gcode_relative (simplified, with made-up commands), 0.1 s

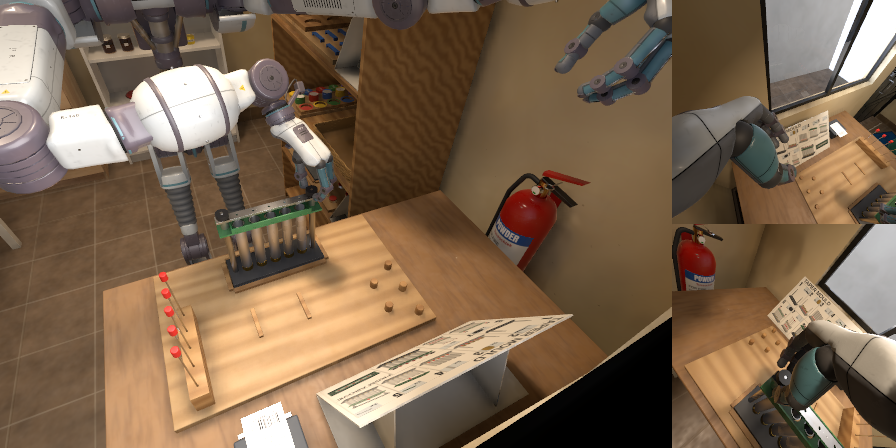R 509 230 249, 1 -1 -100, 92 40 0, 34, tips 21 31 153, 33 85 155, 9 85 155. L 809 543 595, -26 -47 -85, -96 21 18, 42, tips 22 -27 153, 30 -89 155, 6 -89 154. Base. Camera 1145 -17 807, -63 32 -71, 41 91 4

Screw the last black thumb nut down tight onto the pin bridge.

T1 G91 G1 X0.0 Y0.0 Z0.0 A-0.2 B0.2 C9.8 S33.7
